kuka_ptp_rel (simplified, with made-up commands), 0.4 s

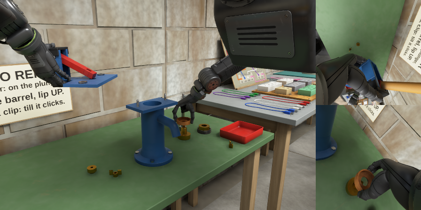R joints 70 40 -110 87 38 -28 55, 547 -142 81, 0 0 -100, 88 48 0, 54, tips 13 6 105, 20 73 105, 5 73 105, -8 35 48, -18 35 43. L joints 99 89 -110 109 119 -37 144, 517 334 349, 75 -66 -7, 12 3 99, 81, tips 13 10 103, 19 -95 102, 4 -94 105, -10 -96 100, -24 -82 89. Torso joints 800. Base. Camera -193 462 414, 81 -52 -27, -55 -84 -2

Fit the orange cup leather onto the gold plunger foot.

R: PTP_REL {A1 -1.23, A2 -0.67, A3 0.36, A4 -1.35, A5 -0.87, A6 0.60, A7 0.25}
R: GRIP(39.1)
L: GRIP(77.1)
